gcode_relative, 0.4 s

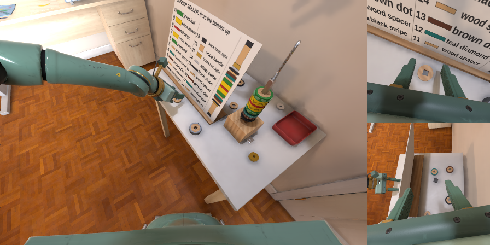R 688 -249 1068, 48 46 -75, 70 -72 0, 63. L 638 6 749, 46 -54 -71, -76 -65 0, 49. Base. Camera 217 -3 1184, 53 -2 -85, -5 -100 0

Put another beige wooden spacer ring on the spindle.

T2 G91 G1 X-0.1 Y-0.1 Z-28.0
